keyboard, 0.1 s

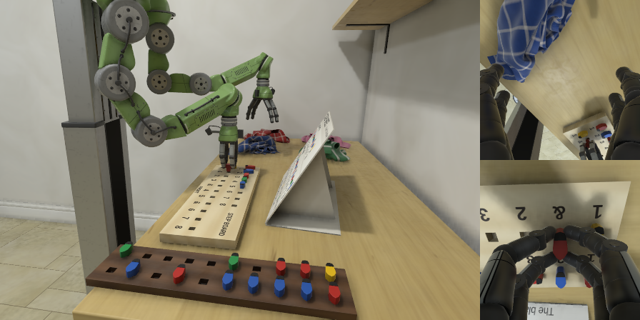R -38 321 1095, 0 100 0, 16 0 99, 7, tips 18 -11 146, 18 12 146, -18 10 146, -18 -10 146. L 107 191 1433, 0 100 0, 73 0 -68, 126, tips 18 74 147, 18 -74 147, -18 -74 147, -18 74 147. Base. Camera 379, 0 27 96, 100 -1 0

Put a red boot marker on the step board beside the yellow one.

R> f2 x7
